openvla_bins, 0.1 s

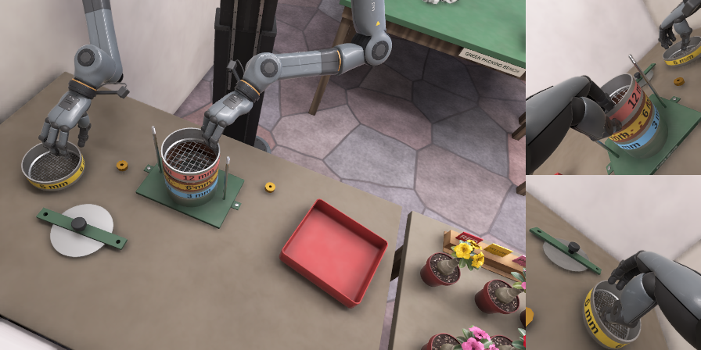R -487 -71 878, -27 76 59, -34 50 -80, 42, tips 17 17 123, 26 76 125, 6 76 124, -15 76 121. L -133 -93 882, -36 73 59, 53 -36 77, 0, tips 16 -39 123, 24 -53 125, 6 -54 124, -14 -64 121. Base. Camera 1639, 14 -56 -82

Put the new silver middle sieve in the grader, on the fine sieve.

123 118 134 127 135 136 113 128 128 128 128 128 128 128 128 128 128 128 128 128 125 124 128 128 128 0 128 128 128 128 128 128 128 128 128 128 128 128 128 128 128
